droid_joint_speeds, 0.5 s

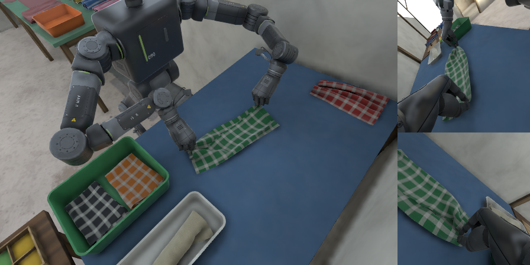R joints 67 53 -87 137 28 -91 93, 374 -175 44, 0 0 -100, 99 -15 0, 0, tips 15 37 125, 17 52 126, 6 44 64, -10 42 57, -22 41 52. L joints 65 46 -67 90 102 -72 -61, 463 164 48, 0 0 -100, 10 100 0, 0, tips 16 -40 125, 17 -51 126, 6 -45 64, -10 -42 57, -21 -42 52. Torso joints 271. Base. Camera 778 -454 740, -48 39 -79, 74 66 -12

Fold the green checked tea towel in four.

[0.05, 0.01, 0.06, 0.02, 0.09, -0.02, -0.04, 1.00, 0.000, 0.000, 0.000, 0.000, 0.000, 0.000, 0.000, 0.000, 0.000, 0.000, 0.000, 0.000, 0.000, 0.000, 0.000, 0.02, 0.02, 0.02, 0.05, -0.02, 0.01, 0.12, 1.00, 0.000, 0.000, 0.000, 0.000, 0.000, 0.000, 0.000, 0.000, 0.000, 0.000, 0.000, 0.000, 0.000, 0.000, 0.000, 0.000, 0.000, 0.000, 0.000]
